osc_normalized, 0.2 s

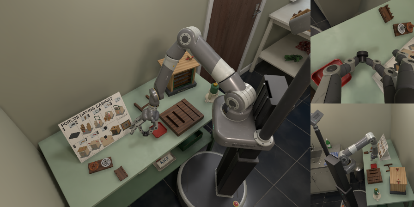R 552 -8 91, 21 44 -88, 95 12 29, 15, tips 0 -20 175, 30 94 176, 0 18 177, -30 95 176. Base. Camera 372 781 1357, 9 -63 -77, -99 -12 -1

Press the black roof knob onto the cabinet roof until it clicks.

[0.041, 0.112, -0.030, 0.182, 0.037, -0.024, 1.00, 0.000, 0.000, 0.000, 0.000, 0.000, 0.000, 0.000, 0.000, 0.000, 0.000, 0.000, 0.000, 0.000, 0.000, 0.000]
